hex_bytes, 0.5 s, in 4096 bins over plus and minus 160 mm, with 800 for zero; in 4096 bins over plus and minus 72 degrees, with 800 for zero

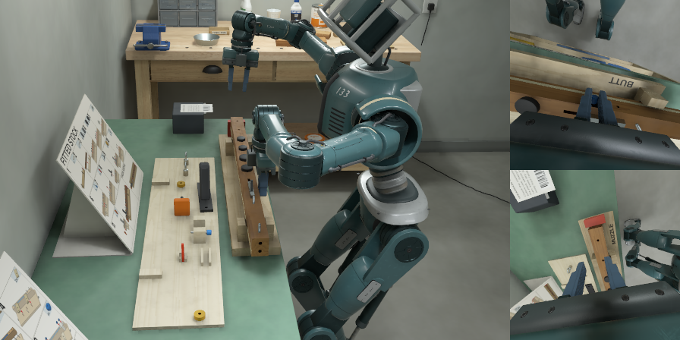R -36 651 1806, -8 99 -10, 99 8 8, 35. L 45 780 1371, -1 100 0, 11 0 -99, 13. Base. Camera 1733, 1 47 88, 100 -3 0

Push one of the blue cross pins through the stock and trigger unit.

800800800800800800AEA8008008007FE8027F6C90800800800
